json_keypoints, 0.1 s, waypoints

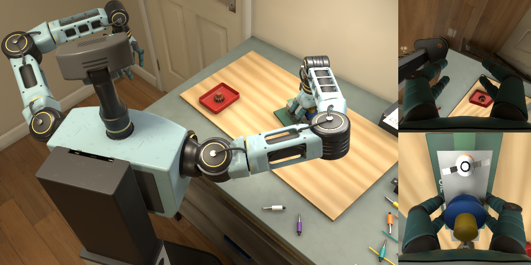R 486 -426 60, -1 1 -100, -66 76 1, 51, tips 18 -33 130, 19 34 131, -19 34 131, -19 -33 131. L 473 197 182, 0 0 -100, 100 -8 0, 60, tips 19 38 131, 19 -38 131, -19 -38 130, -19 37 131. Base. Camera -457 -436 1033, 61 27 -75, 30 -95 -9
{"right": {"points": [487.3, -427.5, 180.0, 509.2, -453.2, 59.5, 462.7, -399.6, 60.5], "thumb": [18.5, -32.8, 130.3], "index": [18.6, 34.3, 131.2], "middle": [-18.6, 34.3, 131.3], "ring": [-18.6, -32.9, 131.2]}, "left": {"points": [473.8, 196.3, 302.3, 513.0, 193.5, 182.2, 433.7, 200.1, 182.5], "thumb": [18.5, 38.0, 130.8], "index": [18.6, -37.7, 130.9], "middle": [-18.6, -37.6, 130.5], "ring": [-18.6, 37.3, 130.6]}, "base": [0.0, 0.0, 0.000]}

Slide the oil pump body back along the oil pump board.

{"right": {"points": [513.8, -445.8, 204.9, 531.8, -467.4, 85.0, 495.9, -424.3, 84.9], "thumb": [18.5, -0.4, 118.7], "index": [18.6, -13.9, 108.1], "middle": [-18.6, -13.7, 108.4], "ring": [-18.6, 14.5, 108.4]}, "left": {"points": [471.1, 199.5, 302.5, 510.9, 196.2, 182.5, 431.1, 202.4, 182.5], "thumb": [18.5, 38.2, 130.9], "index": [18.6, -38.0, 130.9], "middle": [-18.6, -37.9, 130.5], "ring": [-18.6, 37.6, 130.6]}, "base": [0.0, 0.1, 0.000]}
